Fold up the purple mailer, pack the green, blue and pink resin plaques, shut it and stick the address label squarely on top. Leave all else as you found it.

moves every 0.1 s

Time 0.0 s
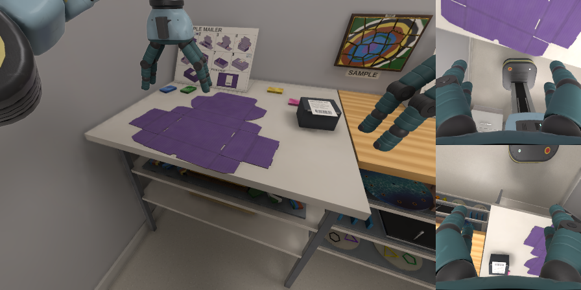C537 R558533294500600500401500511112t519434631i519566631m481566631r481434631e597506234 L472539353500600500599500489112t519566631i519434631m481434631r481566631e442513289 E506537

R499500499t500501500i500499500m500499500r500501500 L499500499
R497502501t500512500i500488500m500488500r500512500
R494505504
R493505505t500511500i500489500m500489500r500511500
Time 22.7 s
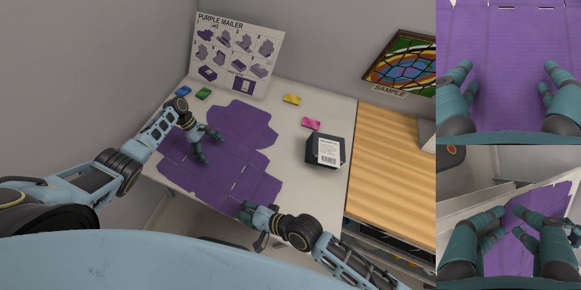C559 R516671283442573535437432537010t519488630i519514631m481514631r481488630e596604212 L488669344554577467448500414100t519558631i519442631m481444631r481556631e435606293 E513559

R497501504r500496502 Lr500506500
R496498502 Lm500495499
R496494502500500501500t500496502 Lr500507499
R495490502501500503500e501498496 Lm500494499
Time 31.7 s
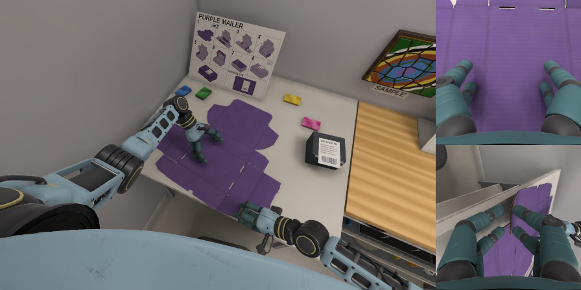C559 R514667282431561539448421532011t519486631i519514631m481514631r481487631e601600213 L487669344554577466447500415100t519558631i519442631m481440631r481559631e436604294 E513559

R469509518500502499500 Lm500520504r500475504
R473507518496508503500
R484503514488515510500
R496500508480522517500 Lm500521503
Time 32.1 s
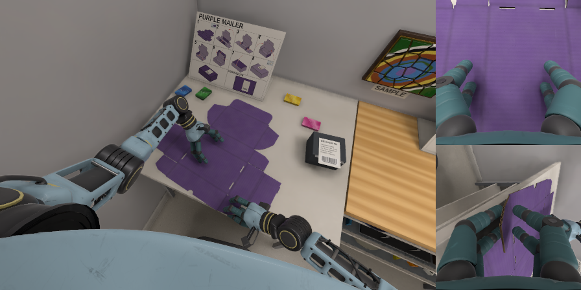C559 R507669287432560542456421543011t519486631i519514631m481514631r481486631e592607212 L488669344554577466447500415100t519558631i519442631m481440631r481559631e436604294 E513559

R503498506476525522500e491503485 Lr500474503
R506497505474527523500e491502482 Lm500522503
R508496506473529524500
R510496506472530523500m500498499 Lr500473503
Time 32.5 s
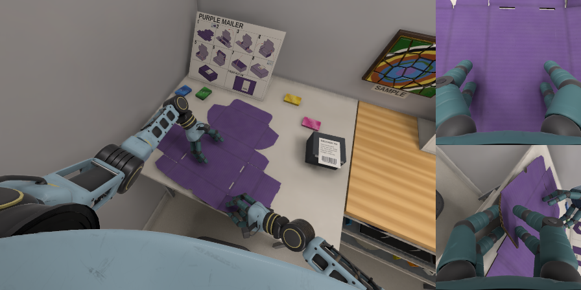C559 R509667288430555546495432573014t519483632i519514631m481518633r481486631e589608207 L487669344554577466447500416100t519558631i519442631m481440631r481559631e436604294 E513559

R511496507471531524500m500496498 Lm500523503
R511496506471531524500t500505498m500493497
R510497506470532524500t500507498m500491497 Lm500524503
R508498506470533524500t500509497m500488496 Lr500473503
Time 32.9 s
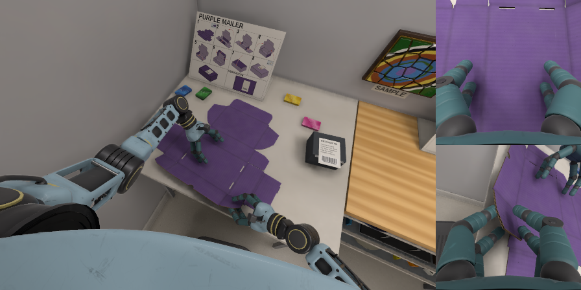C559 R512666289432553552537464585017t518480632i519514631m481523633r481486631e584608200 L487669344554577466446500416100t519558631i519442631m481440631r481559631e436604294 E513559

R507499506470534524500t500507498i500498499m500488496r500501500
R506499506472534523500t501508498i500493498m500485495r500507498 Lm500525503r500472503
R505500507476532522500t501510496i500487495m500480492r500512495
R505500509479529520500t501513495i500484493m500476490r500515493
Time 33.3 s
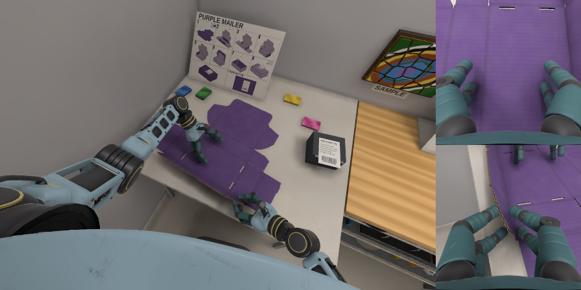C559 R514665290439552559571503570006t518483631i519506629m481519632r481494628e573609192 L487669345554577466447500415100t519558631i519442631m481440631r481559631e436604294 E513559

R504500510481528518500t500511496i500489495m500479492r500510495 Lm500526503
R504500511483526517500i500496498m500484494r500504498
R504502510486524517500t500507498i500499499m500490496r500501500 Lr500471503
R503504510488522517500m500491497r500499501 Lm500526503
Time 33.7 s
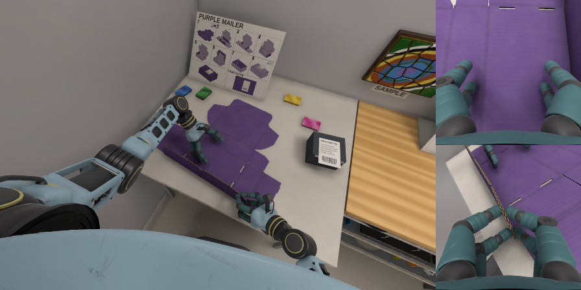C559 R516665293446552567584530545002t519485630i519503627m481514631r481499626e561610188 L488669345554577466447500415100t519558631i519442631m481441631r481559631e437604294 E513559

R503505511490522517500t500506498i500499499m500493497r500498501 Lm500526503
R502505510491518514500t500505499i500499500m500493498
Ri500500499m500494499r500497502 Lm500527503r500471503
R500502504500500500500i500499499m500494498r500498501
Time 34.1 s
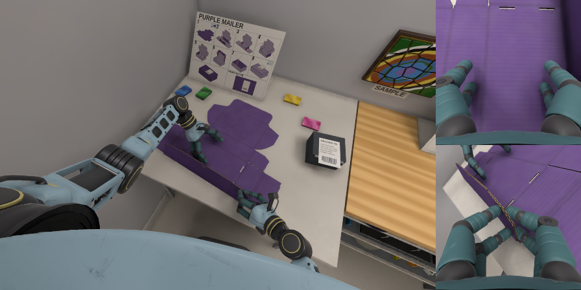C559 R517666295451550571585545526004t519483631i519504628m481515631r481497627e552609187 L487669345554577466447500415100t519558631i519442631m481441631r481559631e437604295 E513559

R499501501507488489500m500494498
R498499498512478481500m500495498r500498500 Lr500470503
R498498497514472476500t500504499m500497499r500498501
R498497497516470476500i500499499r500498501 Lm500528503
